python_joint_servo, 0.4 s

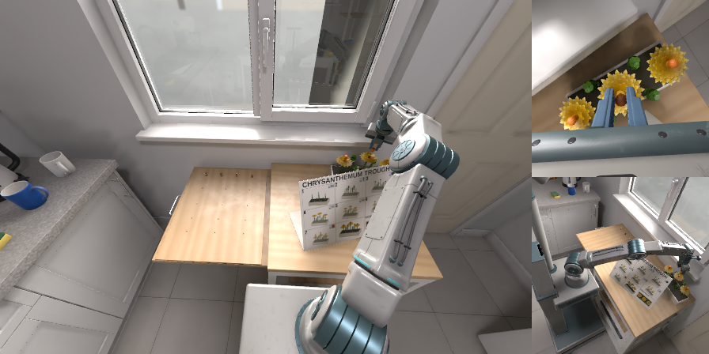R joints 35 56 27 51 -29 58 18, 745 -315 235, 30 -17 -94, -50 -87 0, 15. Torso joints 536. Base. Head 3 46. Camera 4 154 769, 70 3 -72, 5 -100 0
arm.servo_j([0.612, 0.981, 0.467, 0.888, -0.507, 1.011, 0.320])
arm.gripper.move(0.015)
torso.move(0.536)
base.move(0.000, 0.000, 0.000)
head.move(0.049, 0.798)

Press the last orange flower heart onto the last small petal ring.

arm.servo_j([0.612, 0.983, 0.464, 0.898, -0.508, 0.998, 0.323])
arm.gripper.move(0.011)
